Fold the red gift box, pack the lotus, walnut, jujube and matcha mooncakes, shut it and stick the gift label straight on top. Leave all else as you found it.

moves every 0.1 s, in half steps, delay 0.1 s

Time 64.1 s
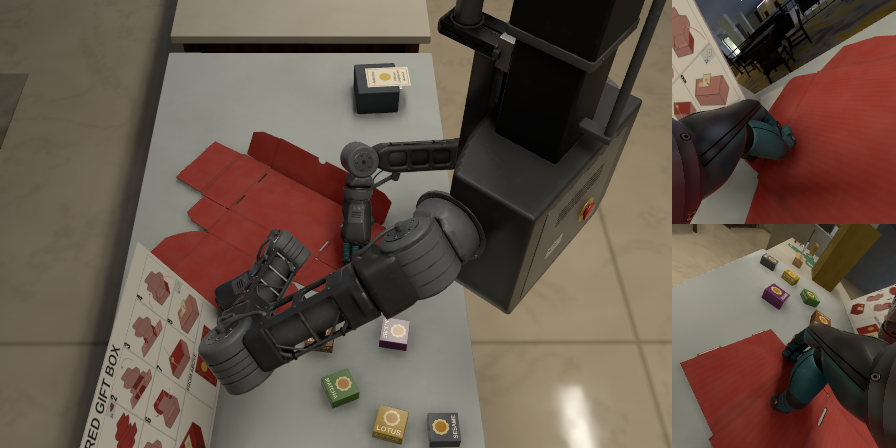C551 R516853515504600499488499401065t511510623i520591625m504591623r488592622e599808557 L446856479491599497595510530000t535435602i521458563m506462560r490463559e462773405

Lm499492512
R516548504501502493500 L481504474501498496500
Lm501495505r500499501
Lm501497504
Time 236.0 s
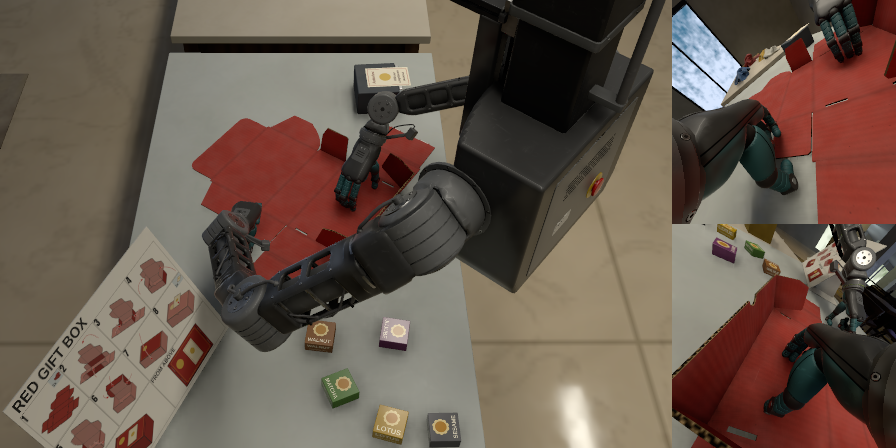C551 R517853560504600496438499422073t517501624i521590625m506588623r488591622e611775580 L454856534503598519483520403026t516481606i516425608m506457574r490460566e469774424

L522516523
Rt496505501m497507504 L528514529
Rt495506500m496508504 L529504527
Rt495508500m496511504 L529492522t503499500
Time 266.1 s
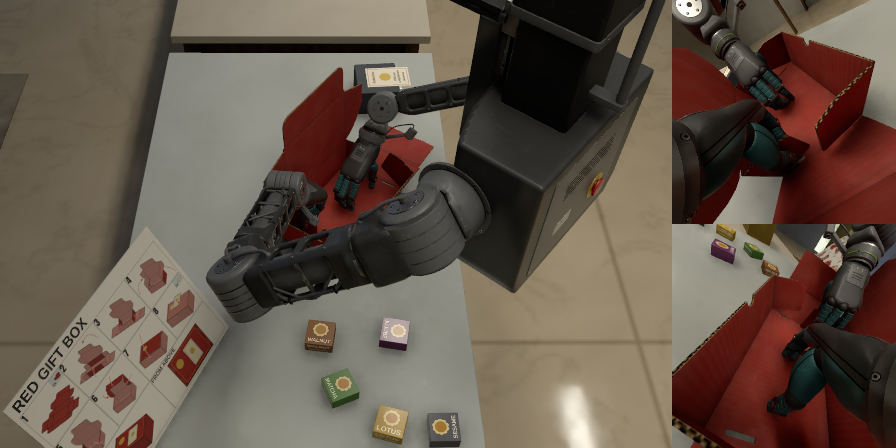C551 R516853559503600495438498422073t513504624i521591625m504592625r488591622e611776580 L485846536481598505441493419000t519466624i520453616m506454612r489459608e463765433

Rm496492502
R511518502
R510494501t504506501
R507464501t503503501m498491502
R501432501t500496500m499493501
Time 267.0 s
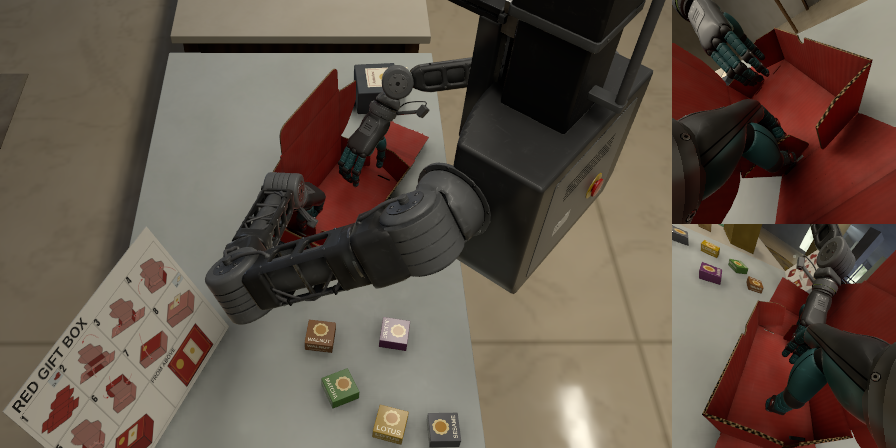C551 R520832562497600491428491431071t516504624i521591625m503588626r488591622e621769585 L484847535482598505442493419000t519465624i521453616m506454612r490460607e463765432

R555470543482544537500 Lr500506496
R560536547481534535500 Lr500507495
R560586550483528530500 Lt496474489r501508494
R558608552485524527500
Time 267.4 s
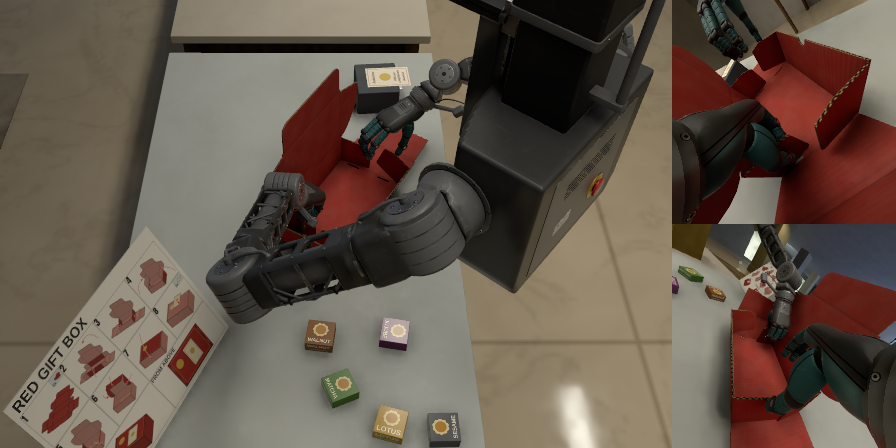C551 R529827570471595484417467455072t516503624i521591625m504591625r488591622e645760583 L484847536482598505442493419000t518466625i520453616m505454612r490460607e463765432

R544584535491516519500
R520540516
hold
L496516493500498500500
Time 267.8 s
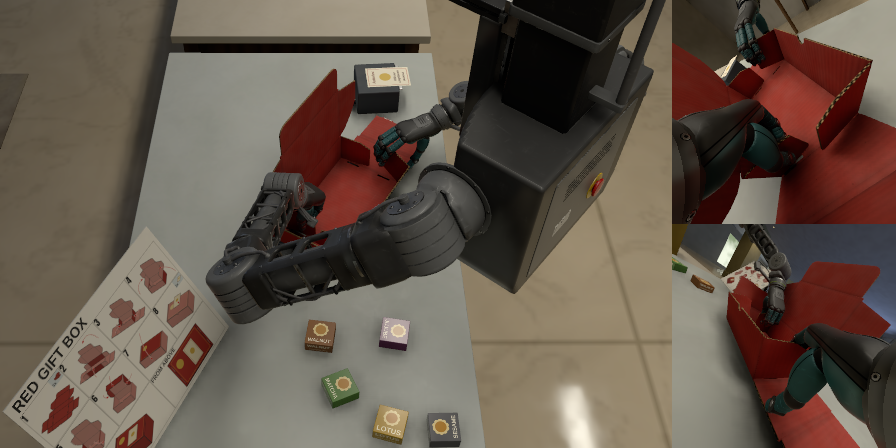C551 R537843578457589482418454468072t516503624i521591625m504591625r488591622e651770572 L484847535482598504442493419000t518466624i520453616m505455611r490460607e463765432

hold
hold
R501502499501500501500
Rt501500500i500501500
Rt520509501i501511498m500506501r500502500
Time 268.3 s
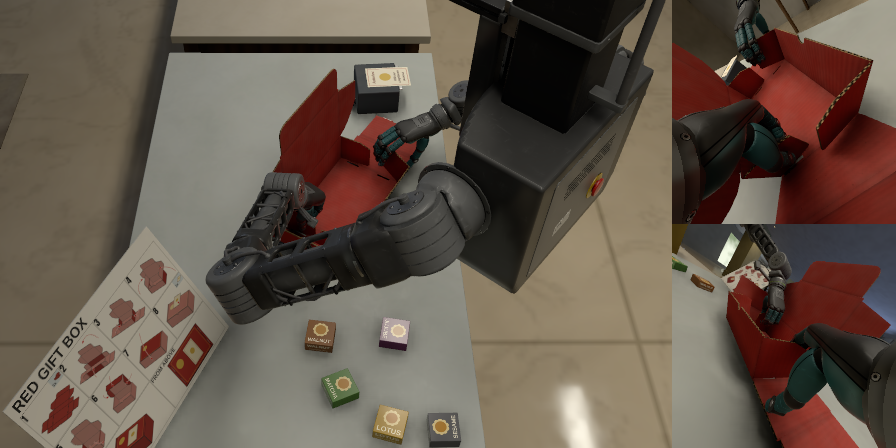C551 R537843578457589483418454467072t516503624i521591625m504591625r488591622e651770572 L484847535482598505442493419000t518466624i520453616m505455611r490460607e463765432

Rt547536493i502527492m500522501r499511499
Rt553562475i504543479m500541493r497530494
Rt530576458i504534480m500551477r496539486
R500500500t492568456i503519486m500532482r496537479
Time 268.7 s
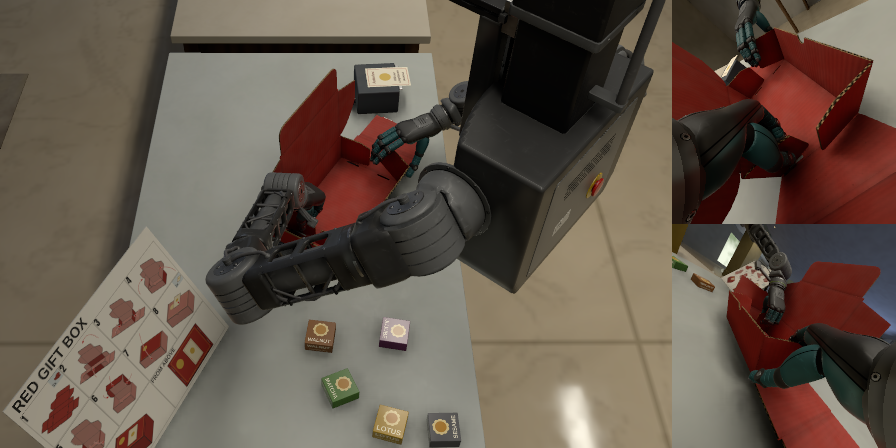C551 R537843578457589483418454467066t563536618i523619617m504616626r486606620e651770571 L484847535482598505442493419000t518466624i520453616m505455611r490461607e463765432

Rt479543471i502508493 L497516494t498474489r500501499
Rt480521487i501507493m500506494r499511490 Lt497474489m499504496
Rt488509495m500506494 Lt495474489m499505495r500498500
Rt494502501i500503496r500502498 Lt493474489m499506495r500499500
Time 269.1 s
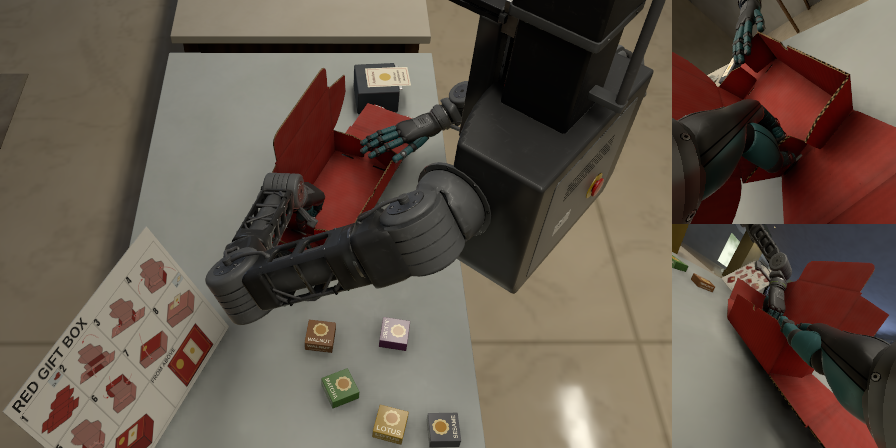C551 R537843578457589483418453467026t558603574i527641600m504649607r483643600e651770571 L484847536482598505442493419000t518466624i520453616m505455611r490461606e463765432

Rt501499502i500500499 Lt492474488
Rt501499501i500500499 Lr500501500
Rt501499501
R494500503500498500500t499500500
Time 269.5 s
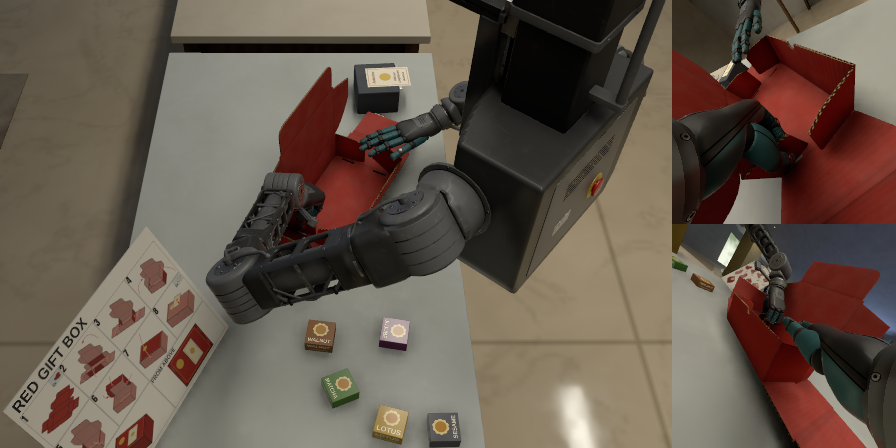C551 R537843578457589483418454467028t555605574i527643597m504653602r483645598e651770571 L484847536482598505442493418000t517465624i520453616m505454611r490460606e463765432

R477500516499492499500t501499500 Lt498475489
R460498531499488499500 Lt497475489r500502499
R456498536500488500500 Lt495475489r501503499
R464502527500490500500 Lt493474489r501504499
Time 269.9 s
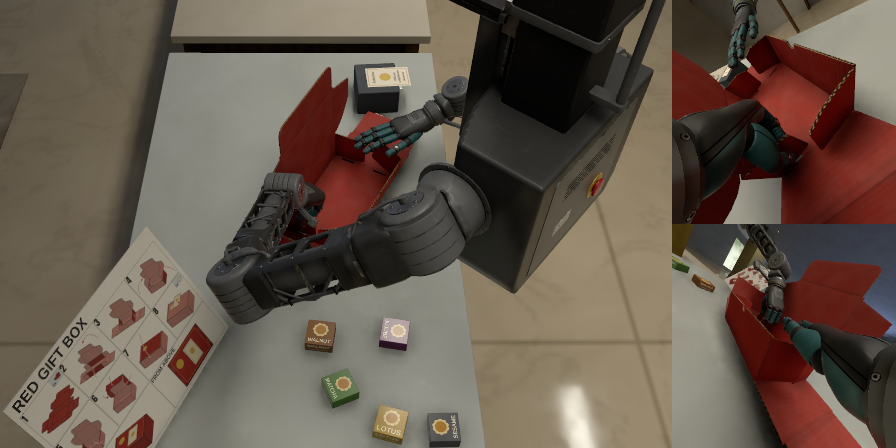C551 R533843581458589480419454463029t555604574i527643596m504653602r483645598e645772573 L484847536482598505442493418000t518466624i520453616m505455611r490461606e463765432

R479514513 Lt492474489r501504498
R492524506 Lt491473488r501504498
R497532500
R497534500t502499500
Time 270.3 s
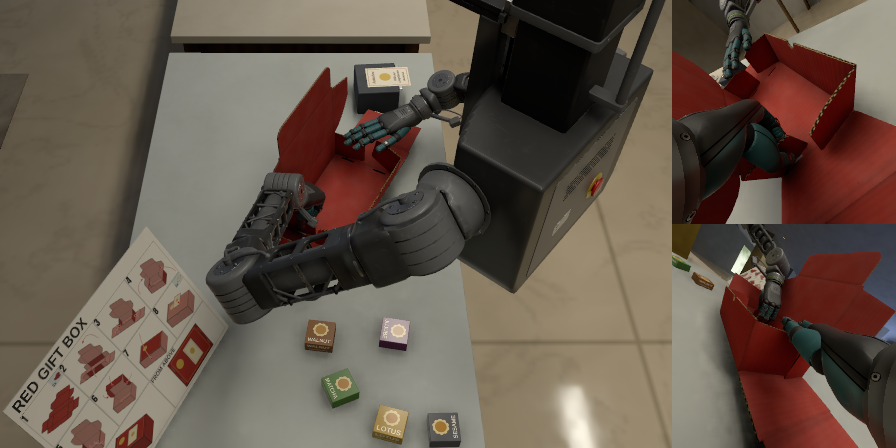C551 R527845585459589478421454460030t556604574i527643596m504653602r483645598e637776574 L484847536482598505442493419000t517466624i520453616m505455611r490461607e463765432

R497534500 Lt497474489r500500499
R494530500t503499500e481510496 Lt496474489r500501497
R494524500t503499500 Lt495474489r500501496
R496526502 Lt494473489r500503496
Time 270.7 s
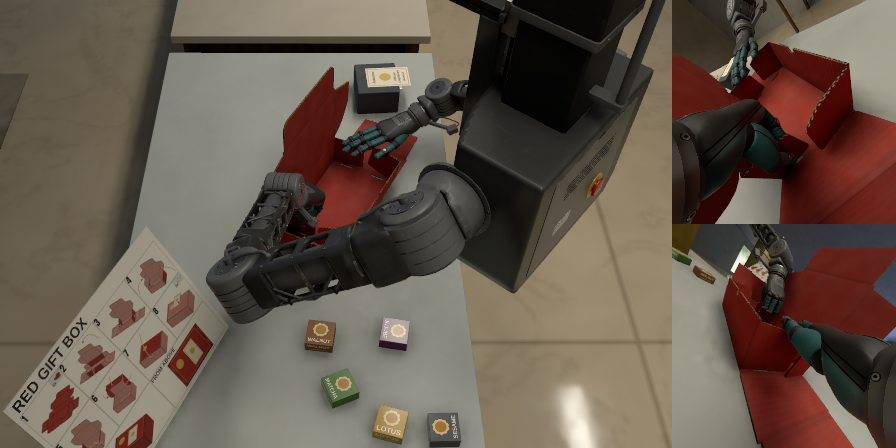C551 R527851586459588478421453460030t557603574i527643596m504653602r483645598e633779572 L484847536482598505442493419000t517466624i520453616m505454611r490460607e463765432

R499526499t501499502 Lt492473488r500505496
R500526497 Lt491473488r500507496
R500526494t501498503
R500526494t502497504 Lt498474490r501503500
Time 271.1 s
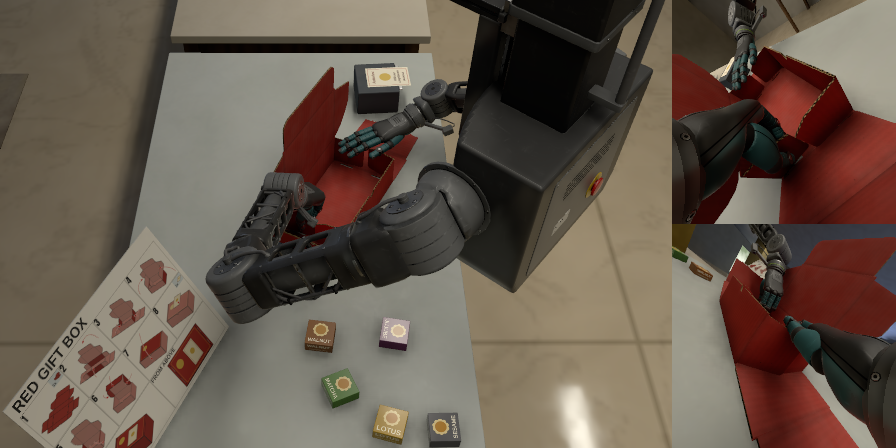C551 R524854588459588477421453460027t553606572i527643596m504653602r483645598e630780572 L484847536482598504442493419000t517466624i520453616m505454611r490460606e463765432

R501528496t502497504 Lt497474489r501504500
R501530496 Lt495473489r501505499
Rt501497505 Lt494473489r501505498
Rt500496506r499500500 Lt493473488r501506496
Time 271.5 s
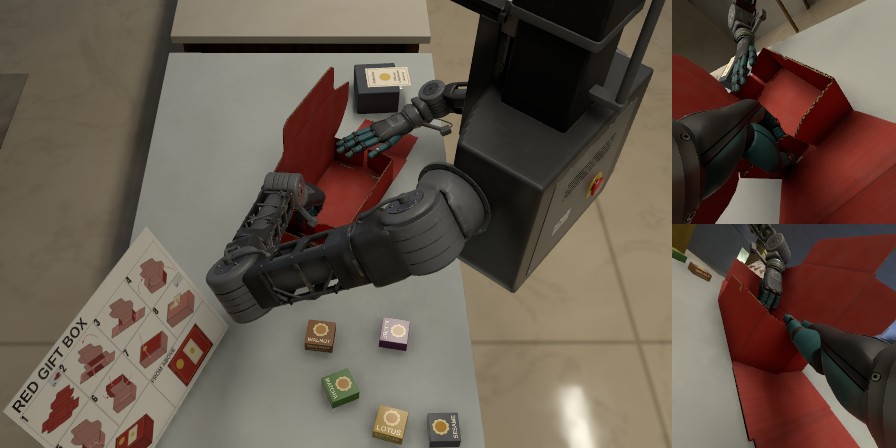C551 R523854588459588476421452460027t556606570i527643596m504653602r483645597e628781572 L484847536482598504442493419000t517466624i520453616m505455611r490461608e463765432

Rt499496507 Lt492473488r500506494
Rt499496508
Rt499496508 Lt499483494i500506497m499504497r500501499
Rt499496509 Lt500496499i500501499m500501499r500501500
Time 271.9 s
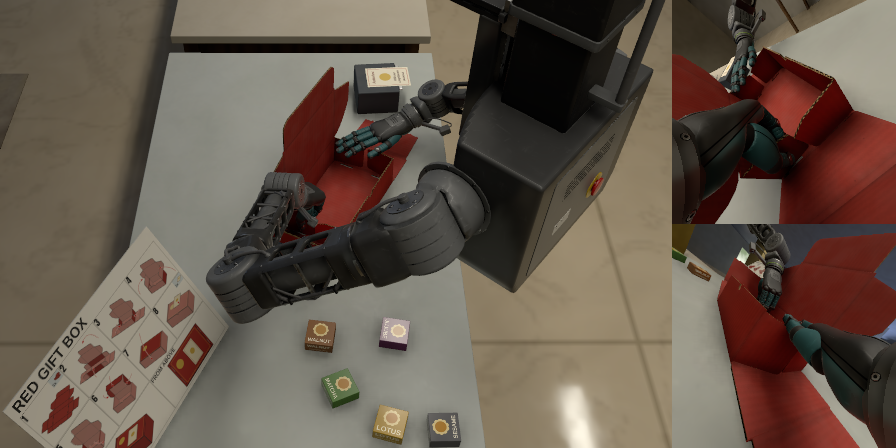C551 R523854588459588476421452460028t556606570i527643596m504653602r483645597e627781572 L484847536482598504442493419000t516467624i520454616m505455611r490461608e463765432

Rt498495509 Lt500501500i500499500m500499500r500499500
Rt497496509 Lt499503500i499497501m500497501r500497501
Rt497496509 L500504489499494499500t499508499i500491503m501493503r499492503
Rt494497509 L504482484500480500500t499518499i501477507m501482509r498472510
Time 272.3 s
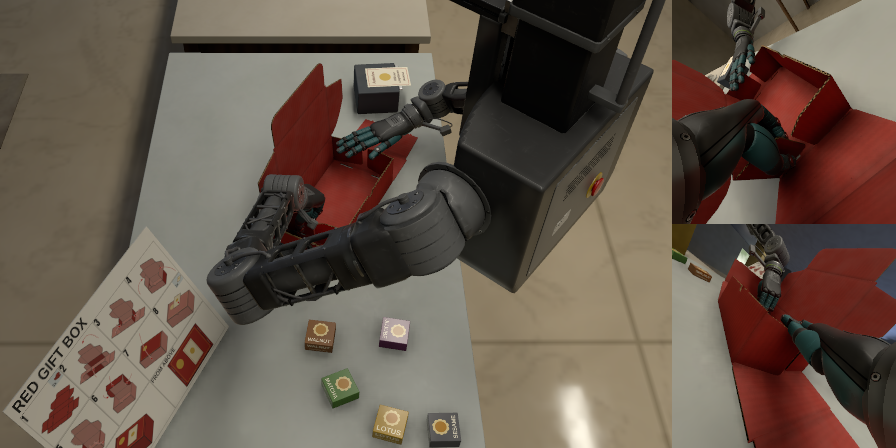C551 R523854588458588476422452460029t558604572i527643596m504653602r482646596e628781572 L484848535482598504443493418003t517470624i521451617m505453611r490458609e463765432

Rt496496509 L506462481500470500500t499515500i500479507m500484509r497471510
Rt499495508r501499502 L505448486500480500500t499508500i500484504m500484508r499478507
Rt499495509 L501448496500492500500t499501500i500491502m498485506r500488504
Rt500494509r501498502 L499468499r500493502
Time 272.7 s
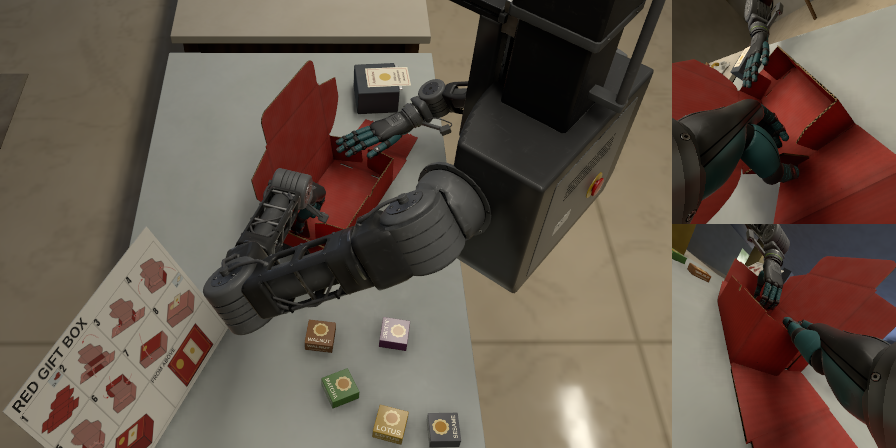C551 R523854588458588476422452460029t554605574i527643596m504653602r482647595e628781572 L485839533482598502455493411040t515485624i521428624m506432622r487428620e463765427

Rr501496504 Li500497501m498493502r500496501
Rt501496506r501495505 Li500498501
Rt503494507r500494506 Lr500499500
Rt503494507r499498501
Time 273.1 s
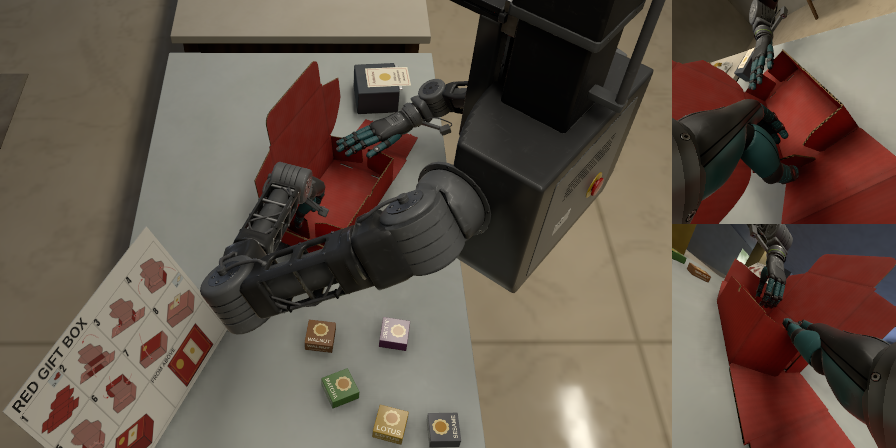C551 R523853588457587477422451460029t553604576i527643596m504653602r484645597e628781572 L484837533482598501456493410047t515485624i521423625m504423625r487423621e462763426

Rt503494506r498499500
Rt505493506r498501497
Rr498500497
Rt504495506
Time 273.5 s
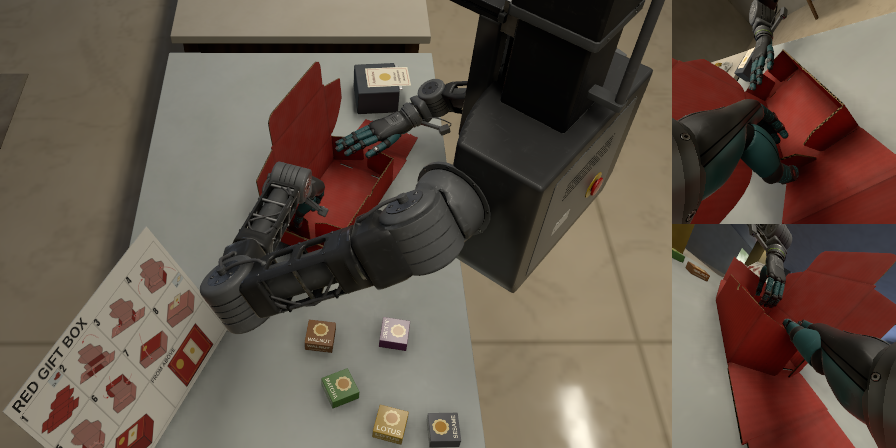C551 R522853589457587477422452460029t552604576i527643596m504653602r483643600e628781572 L484837533482598501456493410047t515485624i521422626m504423625r487422621e462763426

Rt505494506r499499498 L503500494t500502500i500498499m500497500r500497500
Rt503495505r500500499 L504470496t500512501i500487500m500486501r500487500
R512534490506500497500t504495505r501500502 L503426497m500487500
R512534490504500496500t503495506 L510402493501500496500t500509500e477460487
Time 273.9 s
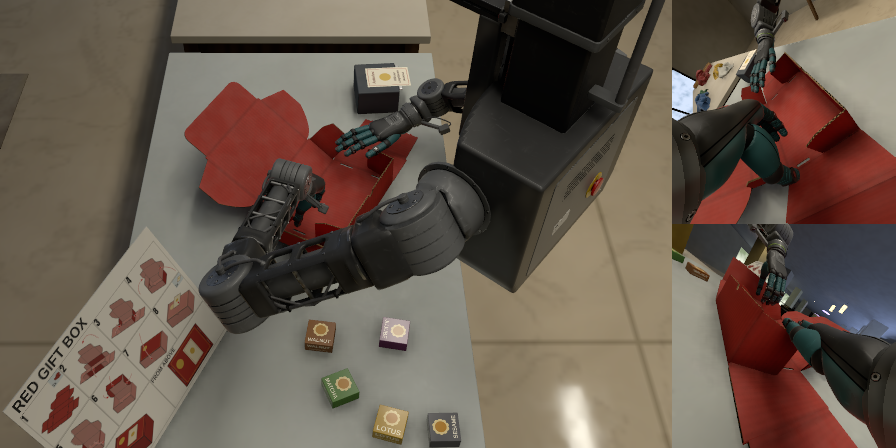C551 R522854589459588476421453461029t553604575i527643596m504653602r482643597e627781572 L484832533482598502456493410063t515492625i521414626m504414626r487414622e461763426

R514532488503498494500t504495506 L522400482504500487500e478458477
R515532487504498496500r500501499 L529416466505498480500
R514532488504500496500t503495505 L528436452506496476500
L514468429510496477500
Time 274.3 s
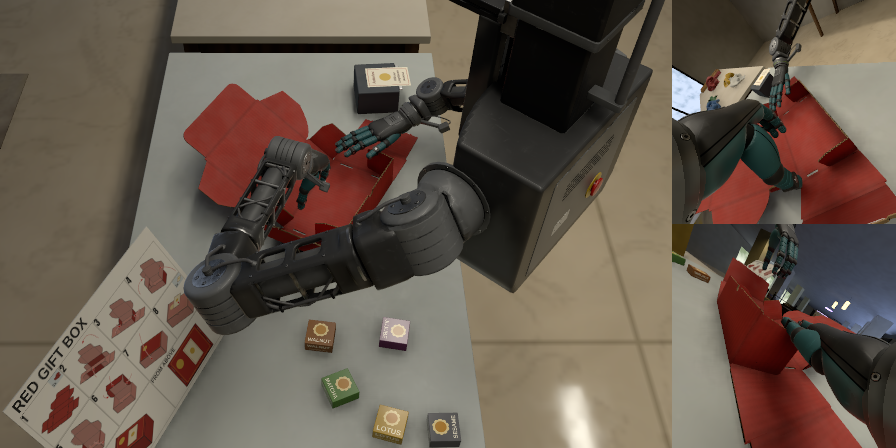C551 R523854588462589474420454462029t556604575i527643596m504653602r483644598e627780573 L489813529491599505456501410073t515497624i521409626m504409625r487409621e457755421

L495500405514496483500
Rt503495506 L477524375515494484500
Rt505494506 L468536353516494485500
L465536355515494490500
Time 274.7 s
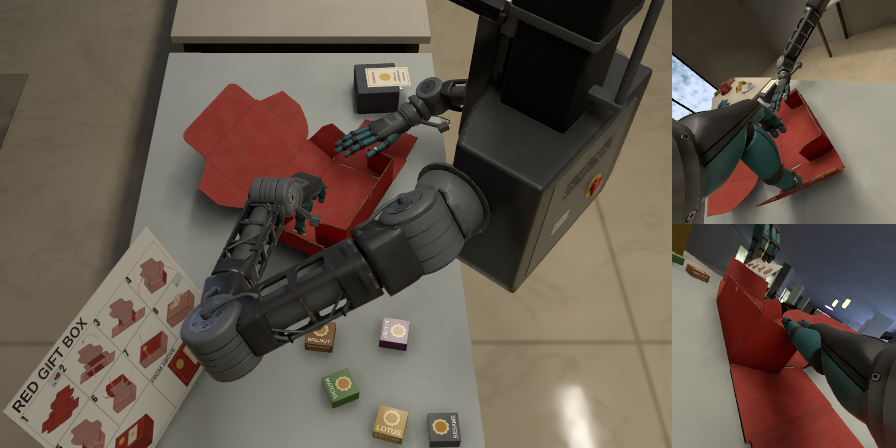C551 R523854588463589474419455462029t555604574i527643596m504653602r483644598e627780573 L487813508504599515461516409073t515497624i521409626m504409625r487409621e460749397

Rt502495506 L469530378511494491500
Rt504494506 L477524407510496493500
L487516447
hold
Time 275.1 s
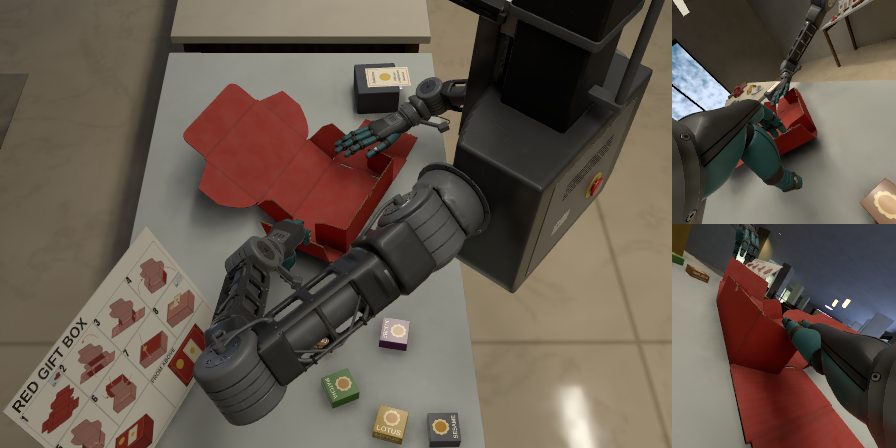C551 R523854588463589474419455462029t555604574i527643596m504653602r483644598e627780573 L480818486509597524466526410073t515497624i521409626m504409625r487409621e469736375

hold
hold
Rt503495506
Rt502495506
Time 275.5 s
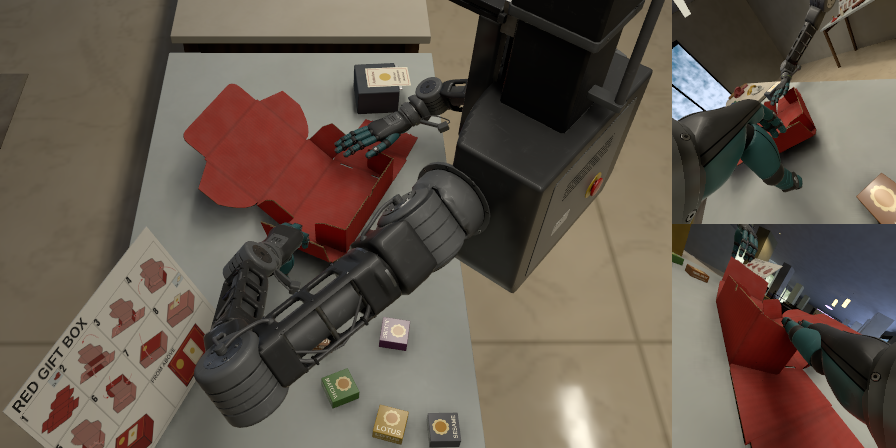C551 R523854588463589474419455462030t555603574i527643596m504653602r483644598e627780573 L480818485509597524465526410073t515497624i521409626m504409625r487409621e470736374

Rt501496506 L507502496
Rt500496506
hold
Rt499497505
Rt499497505
Rt498497505m500498503
Rm500488512
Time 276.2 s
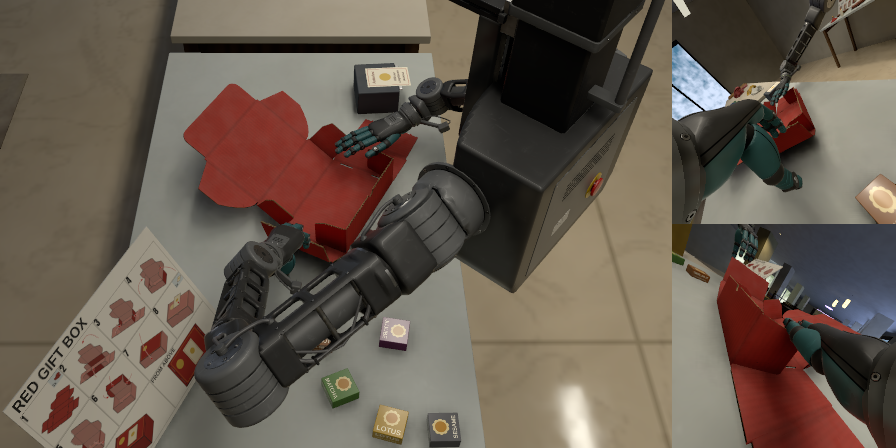C551 R523854588463589474419455462029t552605574i527643596m504653602r483644598e627780573 L481818485509597524465526410073t515497624i521409626m504409625r487409621e470736374

hold
Rm500487511
Rm499486510
Rm498486509
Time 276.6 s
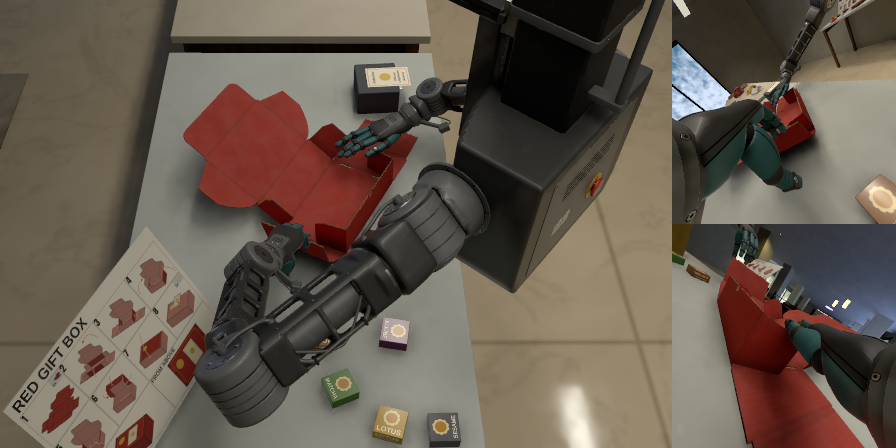C551 R523854588463589474419455462022t550605574i527643596m504641614r483644598e627780573 L481818485509597524465526410073t515497624i521409626m504409625r487409621e470736374

Rm497485508
Rm499485507
Rt502496506m502485506
Rm503484505
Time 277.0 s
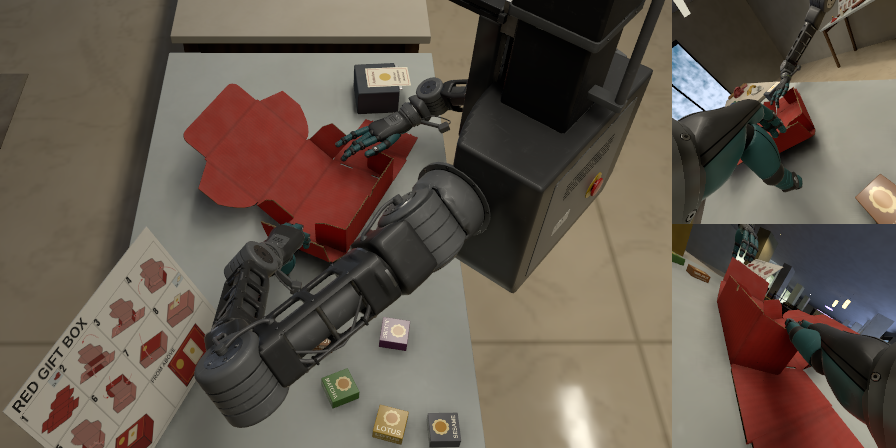C551 R523854588462589474419455462012t550605574i527643596m501621626r483644598e627780573 L481818485509597524465526410073t515497624i521409626m504409625r487409621e470736374

Rm502484504
Rm501484503
Rm500484502
Rm500484501 L501500499t500497500i500501500m500503500r500503500
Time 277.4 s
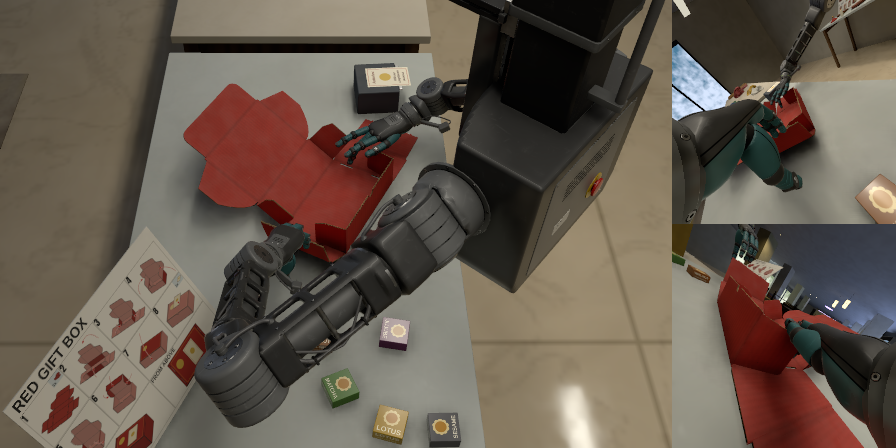C551 R523854588462589474419455462001t550605574i527643596m504600632r483644598e627780573 L481819485509597524465526410073t515497624i521409626m504409625r487409621e470736374

Rm500484500 L488484527493504502500t500488500i500511500m500512500r500513500
Rm500484499 L467462568483506506500t500488500m500512500
Rm500484498 L456452601478508512500t500496500i500510500m500505500r500505500
Rm500485497 L457456613476508514500t500497500m500503500r500502500
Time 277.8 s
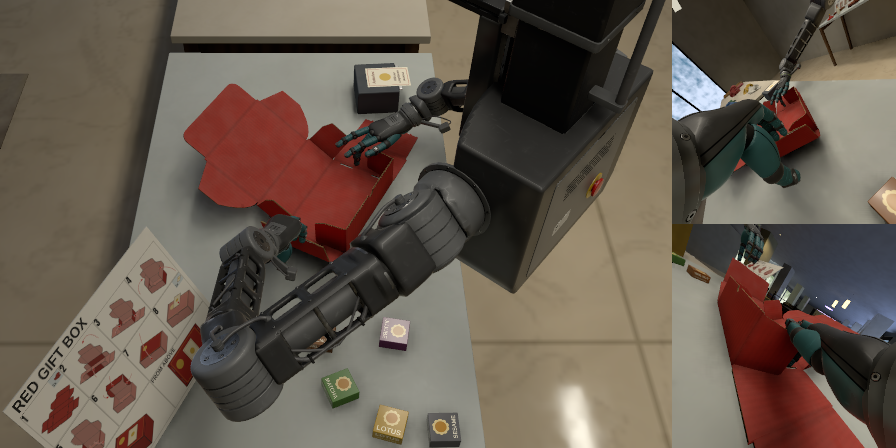C551 R523854588462589474419455462000t549606574i527643596m504582633r483644598e627780573 L479816489509597521463523410059t515490624i521416626m504417625r487417621e466739379

Rm500485496 L469474619479508513500t500497500
Rm500485495 L483496621483506512500t500501500m500501500
Rm501486494 L494516620486504512500t500495500i500503500m500502500e477530640
Rm501486493 L499528619489502512500t500499500i500500499m500501500e488522639
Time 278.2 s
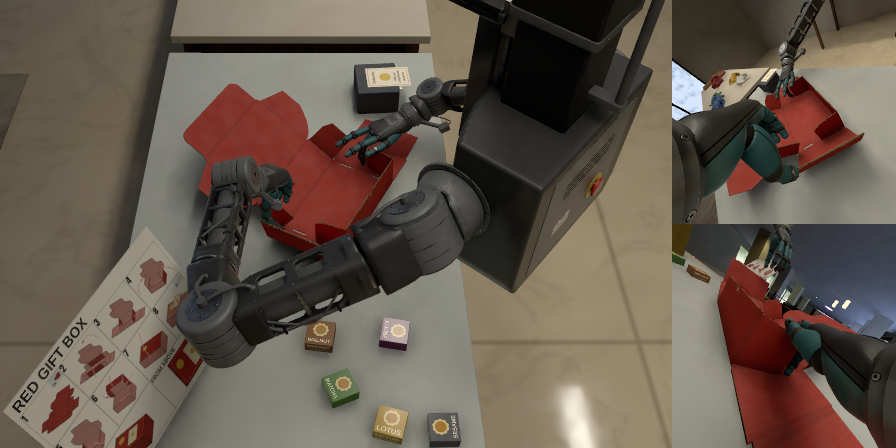C551 R523854588462589474419455462000t550605574i527643596m504559628r483644598e627780573 L470809517499600504456503410048t515485624i521423626m504422625r487421621e457748406

Rm500487492 L499534598490502510500i500499500
Rm500488492 L501538569493502507500
Rm500488491 L500546535
Rm501489490 L500554511
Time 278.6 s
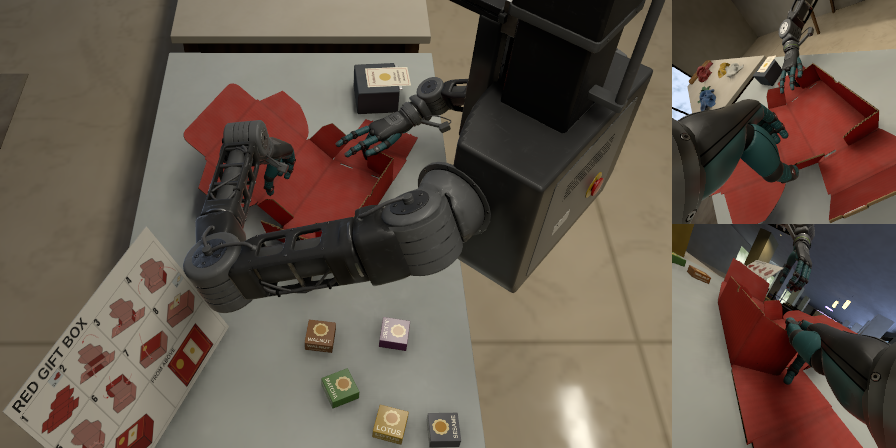C551 R523854588462589474420455462000t550606572i527643596m504543619r483644598e627780573 L470814537493600496455494411047t515484624i521423625m504423625r487422621e456753431

Rm500490490 L500560497
Rm500493491 L500558494
R505534494506500497500m500495493 L500542494
Rm500498494 L501518496
